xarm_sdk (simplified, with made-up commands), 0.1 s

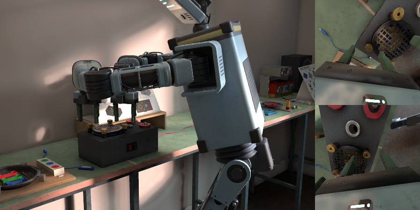R 368 105 172, -1 1 -100, -100 8 1, 70. L 518 152 171, 0 0 -100, -100 9 0, 70. Base. Camera -241 1533 576, 30 -93 -22, -95 -31 0
right.set_servo_cartesian([367.6, 105.4, 172.0, 179.6, 0.3, -94.5])
right.set_gripper_position(539)
left.set_servo_cartesian([517.7, 152.0, 170.6, -180.0, 0.1, -95.2])
left.set_gripper_position(543)
base.move(0.0, 0.0, 0.0)

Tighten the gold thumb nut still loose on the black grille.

right.set_servo_cartesian([337.4, 85.1, 208.0, 179.6, 0.3, -88.0])
left.set_servo_cartesian([531.5, 164.9, 185.6, -180.0, 0.1, -92.2])
base.move(0.0, -0.1, 0.0)
